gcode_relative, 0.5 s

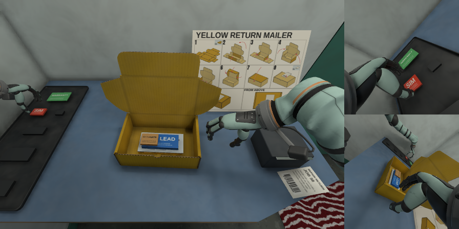R 427 -130 929, 4 13 -99, 34 93 14, 45, tips 12 11 104, 17 68 106, 4 68 105. L 633 532 856, -1 0 -100, -100 -1 1, 50, tips 12 -8 105, 17 -71 105, 3 -71 105. Base. Head 0 35. Camera 196 1 1284, 67 0 -74, 0 -100 0

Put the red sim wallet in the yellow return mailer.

T1 G91 G1 X0.0 Y0.0 Z0.0 A0.0 B0.0 C0.0 S44.6
T2 G91 G1 X-0.1 Y-0.9 Z-32.1 A0.0 B0.1 C-0.5 S50.6
